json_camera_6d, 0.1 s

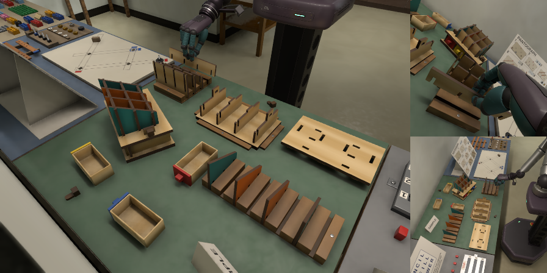R -44 -270 872, -22 87 44, -60 23 -76, 1, tips 14 38 123, 23 54 125, 6 55 124, -10 42 57, -22 41 52. Base. Camera 1277, -2 -72 -69
{"arm": {"position": [-0.044, -0.270, 0.872], "rotation": [0.769, 0.429, -0.473, -0.601, 0.234, -0.764], "gripper": 0.001, "thumb": [0.014, 0.038, 0.123], "index": [0.023, 0.054, 0.125], "middle": [0.006, 0.055, 0.124], "ring": [-0.010, 0.042, 0.057], "little": [-0.022, 0.041, 0.052]}, "base": [0.000, 0.000, 0.000]}

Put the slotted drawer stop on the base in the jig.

{"arm": {"position": [-0.044, -0.311, 0.834], "rotation": [0.770, 0.428, -0.474, -0.601, 0.234, -0.764], "gripper": 0.000, "thumb": [0.017, 0.056, 0.116], "index": [0.021, 0.045, 0.122], "middle": [0.006, 0.048, 0.121], "ring": [-0.011, 0.042, 0.057], "little": [-0.021, 0.041, 0.051]}, "base": [0.000, 0.000, 0.000]}
